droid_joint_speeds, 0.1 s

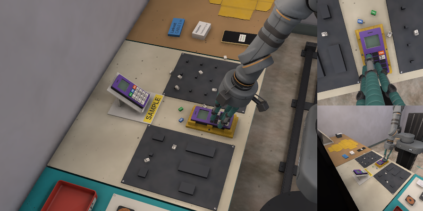R joints 83 -107 23 133 -41 12 28, 408 -42 833, 28 0 -96, 47 -87 14, 25. Torso joints 689. Camera 265 735 1830, 27 -59 -76, -94 -34 -7

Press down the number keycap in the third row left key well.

[-0.16, 0.13, -0.13, 0.08, 0.11, 0.05, -0.12, 0.74, 0.000]
